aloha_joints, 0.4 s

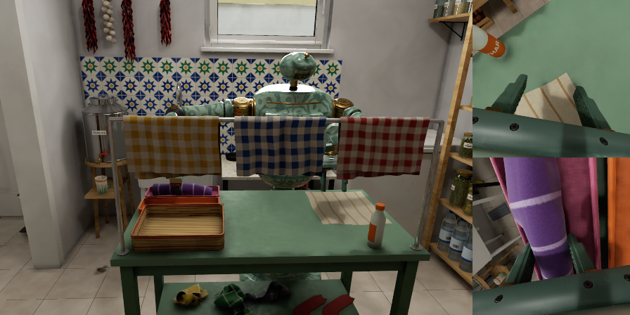R joints 78 85 -88 97 129 -116 -40, 316 -523 36, -40 -1 -92, 92 0 -40, 47. L joints 76 27 -69 109 83 -111 62, 543 69 132, 50 -11 -86, -65 -71 -28, 70. Torso joints 301. Base. Camera 1637 -348 596, -95 5 -30, 5 100 2
[1.333, 0.466, -1.199, 1.906, 1.453, -1.944, 1.089, 0.64, 1.354, 1.487, -1.533, 1.687, 2.252, -2.025, -0.692, 0.42, 0.301, 0.000, 0.000, 0.000]

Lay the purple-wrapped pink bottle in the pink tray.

[1.333, 0.466, -1.199, 1.907, 1.453, -1.944, 1.089, 0.64, 1.349, 1.489, -1.535, 1.690, 2.246, -2.016, -0.694, 0.37, 0.301, 0.000, 0.000, 0.000]
